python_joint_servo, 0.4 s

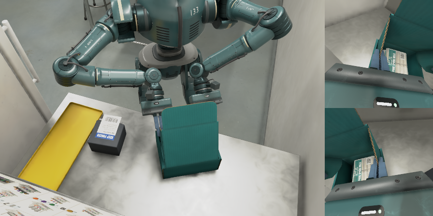R joints 88 45 -105 131 -163 84 101, 493 -149 158, 87 -3 -50, -5 -100 -3, 2. L joints 114 11 -128 120 -143 78 131, 498 39 157, 86 2 -52, 4 -100 3, 2. Torso joints 444. Base. Camera 1003 -238 1005, -59 11 -80, 20 98 -1
right.servo_j([1.533, 0.790, -1.831, 2.294, -2.841, 1.465, 1.765])
right.gripper.move(0.002)
left.servo_j([1.987, 0.183, -2.229, 2.094, -2.488, 1.359, 2.278])
left.gripper.move(0.002)
torso.move(0.444)
base.move(0.000, 0.000, 0.000)

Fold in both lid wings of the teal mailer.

right.servo_j([1.533, 0.794, -1.829, 2.289, -2.828, 1.456, 1.763])
right.gripper.move(0.024)
left.servo_j([1.987, 0.184, -2.224, 2.090, -2.475, 1.357, 2.271])
left.gripper.move(0.003)
